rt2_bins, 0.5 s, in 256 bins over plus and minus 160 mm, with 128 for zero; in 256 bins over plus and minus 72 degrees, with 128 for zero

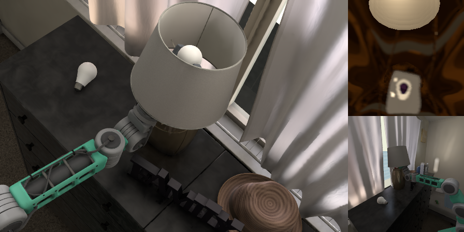R 477 -528 395, 37 -44 82, 87 48 -13, 58. Camera -161 -346 1271, 48 -15 -87, -2 -99 16

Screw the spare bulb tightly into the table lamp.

0 128 129 128 128 128 120 127
